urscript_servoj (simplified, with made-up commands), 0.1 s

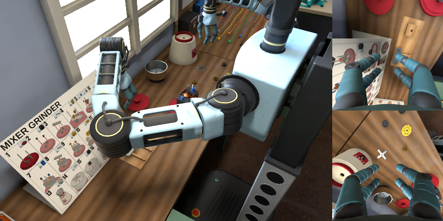R joints 68 75 -57 110 -91 103 68, 430 -355 201, 0 0 -100, -83 56 0, 36, tips 19 -26 131, 19 26 131, -19 26 131, -19 -26 131. L joints 83 54 -74 107 -91 100 -109, 461 221 193, 0 0 -100, -95 -32 0, 30, tips 19 23 131, 19 -23 131, -19 -23 131, -19 23 131. Torso joints 668. Base. Camera -69 674 815, 42 -57 -70, -81 -58 0
right: servoj([1.1914, 1.3039, -0.9988, 1.9173, -1.5934, 1.7943, 1.1823])
right: rq_move(174)
right: set_thumb([0.019, -0.026, 0.131])
right: set_index([0.019, 0.026, 0.131])
right: set_middle([-0.019, 0.026, 0.131])
right: set_ring([-0.019, -0.026, 0.131])
left: servoj([1.4407, 0.9400, -1.2986, 1.8672, -1.5966, 1.7503, -1.9068])
left: rq_move(186)
left: set_thumb([0.019, 0.023, 0.131])
left: set_index([0.019, -0.023, 0.131])
left: set_middle([-0.019, -0.023, 0.131])
left: set_ring([-0.019, 0.023, 0.131])
set_torso([0.668])
set_base([0.000, 0.000, 0.0000])

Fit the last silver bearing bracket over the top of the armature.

right: rq_move(173)
left: servoj([1.3469, 1.0322, -1.3377, 1.9872, -1.6593, 1.6524, -1.9530])
left: rq_move(170)
left: set_thumb([0.019, 0.027, 0.131])
left: set_index([0.019, -0.026, 0.131])
left: set_middle([-0.019, -0.027, 0.131])
left: set_ring([-0.019, 0.027, 0.131])
